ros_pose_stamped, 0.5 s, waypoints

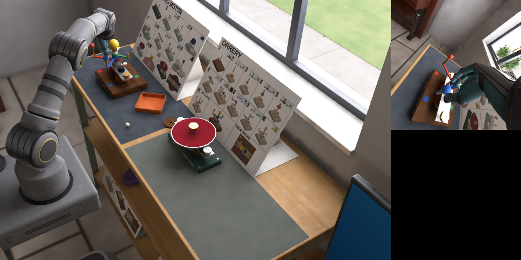R 441 464 177, 0 0 -100, 32 95 0, 26, tips 12 20 105, 20 58 105, 5 59 105. Base. Camera -4 -922 1043, 39 64 -66, 86 -52 0
pose: {position: {x: 0.4410, y: 0.4636, z: 0.1766}, orientation: {x: 0.162, y: 0.987, z: 0.000, w: 0.002}}
gripper: {position: 0.0257}
thumb: {thumb_x: 0.0121, thumb_y: 0.0201, thumb_z: 0.1046}
index: {index_x: 0.0204, index_y: 0.0581, index_z: 0.1049}
middle: {middle_x: 0.0054, middle_y: 0.0586, middle_z: 0.1053}
base: {forward: 0.0000, left: 0.0000, turn_left: 0.000}

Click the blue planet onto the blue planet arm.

pose: {position: {x: 0.4405, y: 0.4642, z: 0.1799}, orientation: {x: 0.162, y: 0.987, z: 0.000, w: 0.002}}
gripper: {position: 0.0155}
thumb: {thumb_x: 0.0131, thumb_y: 0.0261, thumb_z: 0.1046}
index: {index_x: 0.0204, index_y: 0.0541, index_z: 0.1059}
middle: {middle_x: 0.0054, middle_y: 0.0533, middle_z: 0.1053}
base: {forward: 0.0000, left: 0.0001, turn_left: 0.000}
